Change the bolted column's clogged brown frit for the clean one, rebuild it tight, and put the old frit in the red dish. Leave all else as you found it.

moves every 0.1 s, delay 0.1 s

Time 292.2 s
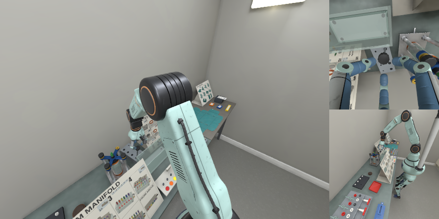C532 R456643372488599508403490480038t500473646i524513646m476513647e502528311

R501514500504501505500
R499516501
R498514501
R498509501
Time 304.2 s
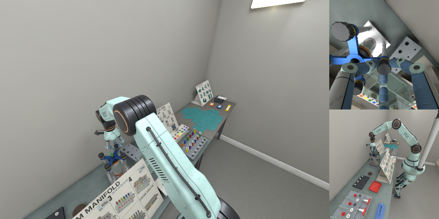C532 R420646373500600500565500576023t500481646i517510646m482509646e479548320

R499501501501552500500i485493493m516492492
R499501501501552500500
R500501501500553500500
R500501502500553500500
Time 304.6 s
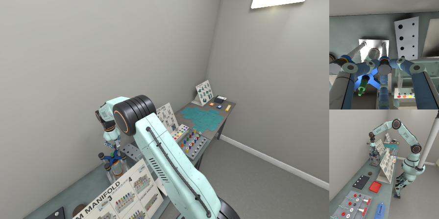C532 R420646373500600500598500518023t500481646i517510646m482509646e479548320

R500501502500549500500t500509496i488494494m512493494
R500501501500533500500t500503499i496498498m504498498
R500501501500512500500t500499500i501500500m499500500
R500501501500482500500t500497500i503501500m497501500
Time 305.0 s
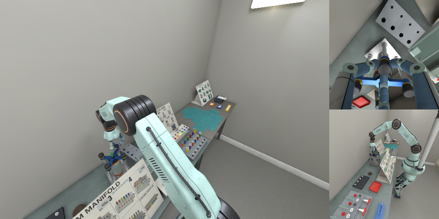C532 R420646373500600500588500453024t500481646i518511646m482510647e479548320

R500501501500457500500t500495500i504502500m496502500
R500501500500446500500t500493500i506503500m495504500
R500500500501445500500i504502500m496504499
R500500500501445500500m498502500
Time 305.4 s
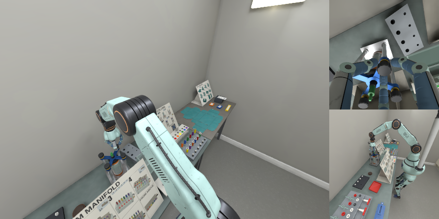C532 R420647373500600500600500502034t500476646i522513646m477512647e479548320

R500500500500445500500m500501500
R500500500499445500500
R500500500500444500500m501500500
R500500500500445500500
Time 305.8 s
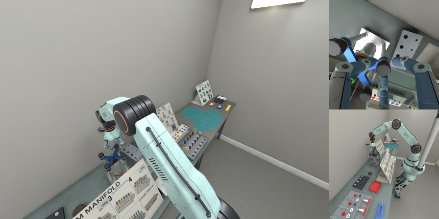C532 R420647373500600500565500576039t500473646i524514646m476514647e479548320

R500499500500445500500
R500500500500445500500
R500500500500445500500
R500500500500444500500
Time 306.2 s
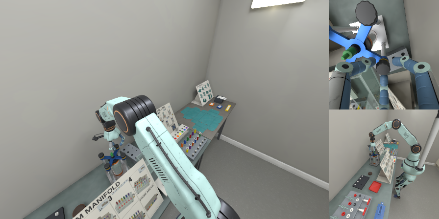C532 R420646373500600500488500599039t500473646i524514646m476514647e479548319

R500500500500444500500
R500500500500445500500
R500500500500445500500
R500500500500445500500
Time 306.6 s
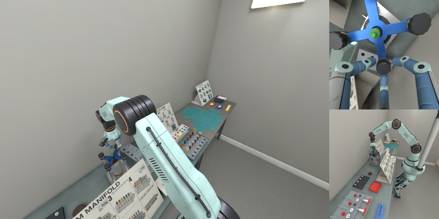C532 R420646373500600500418500557039t500473646i524514646m476514647e479548319

R500500500500445500500
R500500500500445500500
R500500500500444500500
R500500500500444500500
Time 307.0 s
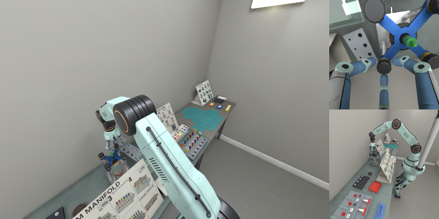C532 R420646373500600500402500478039t500473646i524514646m476514647e479548320

R500500500500445500500
R500500500501445500500
R500500500501446500500
R500500500500445500500
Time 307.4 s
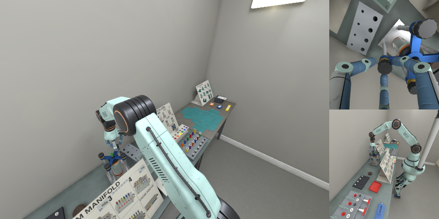C532 R420646373500600500451500413039t500473646i524514646m476514647e479548319

R500500500500445500500t500504500i496498500m504497500
R500500500500445500500
R500500500500449500500m504497500
R500500500500468500500t500504500i496498500m504498500
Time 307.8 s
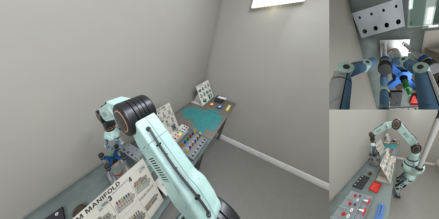C532 R420646373500600500532500405034t500475646i522512646m478512647e479548320

R500500500500489500500m504498500
R500500500500498500500t500504500i496498500m505498500
Rt500504501i501500500m500501500
hold
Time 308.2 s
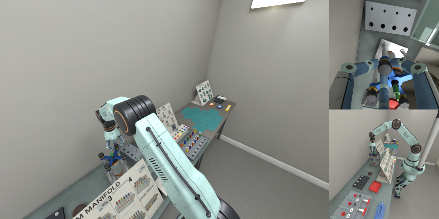C532 R420646373500600500558500418027t500479646i519512647m481511647e479548320

R500500500500504500500t500501499i495497498m506497497
R500500500500523500500t500506496i488493495m513493494
R500500500500544500500t500511494i483490492m519489491
R500500500500553500500i482491492m518489491
